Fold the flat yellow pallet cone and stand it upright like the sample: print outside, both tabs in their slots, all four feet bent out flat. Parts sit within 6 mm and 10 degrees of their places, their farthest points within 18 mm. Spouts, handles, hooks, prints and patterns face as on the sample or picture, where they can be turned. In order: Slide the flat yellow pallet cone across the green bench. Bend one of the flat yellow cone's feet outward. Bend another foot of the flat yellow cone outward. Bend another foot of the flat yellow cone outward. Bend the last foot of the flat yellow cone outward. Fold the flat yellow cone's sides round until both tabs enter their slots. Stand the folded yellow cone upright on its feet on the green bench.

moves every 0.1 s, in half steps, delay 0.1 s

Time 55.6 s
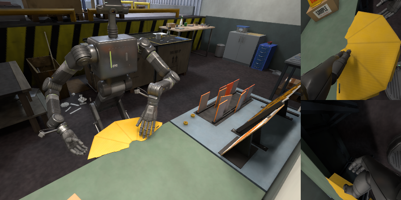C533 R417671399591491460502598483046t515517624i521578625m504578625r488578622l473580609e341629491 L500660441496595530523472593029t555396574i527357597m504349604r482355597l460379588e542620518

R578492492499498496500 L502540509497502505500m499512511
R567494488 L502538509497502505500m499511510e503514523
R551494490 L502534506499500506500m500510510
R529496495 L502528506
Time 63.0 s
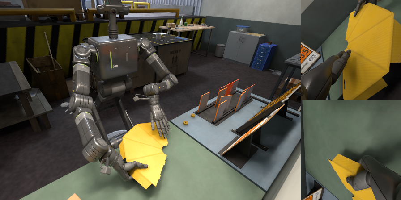C533 R501649355593516532494595469000t516539624i520552625m505550623r488546621l473550609e418612417 L510662437502600497456504590028t555396574i527357597m504350606r482355597l460380589e539631530

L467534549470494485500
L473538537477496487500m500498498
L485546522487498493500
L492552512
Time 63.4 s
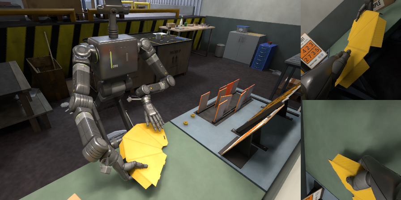C533 R501649355593516532494595469000t516539624i520552625m505550623r488546621l473550609e418612417 L505668444511597479455523586029t555396574i527357597m505347602r482355597l460380588e536637539

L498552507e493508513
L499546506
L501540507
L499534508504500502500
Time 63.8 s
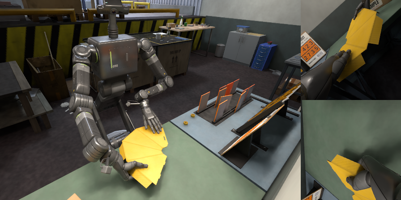C533 R501649356593516532494595469000t515539624i520551625m505550623r488548621l473550609e419612417 L504676445513596476455528585032t555396574i527355594m504343598r482353595l460379588e534639542

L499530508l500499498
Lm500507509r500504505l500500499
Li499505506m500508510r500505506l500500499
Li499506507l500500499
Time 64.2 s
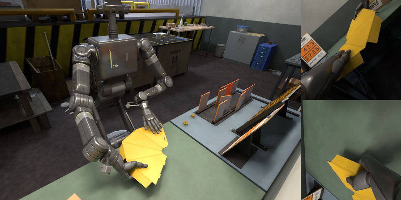C533 R501649356593516532494595469000t515539624i520551625m505550623r488548621l473550609e419612417 L504678445515595473456531584034t555396574i527352591m504341595r482351592l460377585e533640543

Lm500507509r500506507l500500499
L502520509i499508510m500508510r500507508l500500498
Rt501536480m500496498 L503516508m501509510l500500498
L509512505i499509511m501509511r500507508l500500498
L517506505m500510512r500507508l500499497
